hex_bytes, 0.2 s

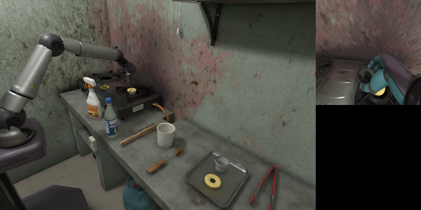R -208 387 1212, -30 82 48, 85 0 52, 38, tips 16 10 124, 15 79 125, 6 46 63, -10 43 56, -22 42 50. Base. Camera 636, 1 47 88, 100 -3 0

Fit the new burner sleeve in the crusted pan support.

8007FF7FF800800800C3A800800800800800800800800800800800800800800800769AE17FF
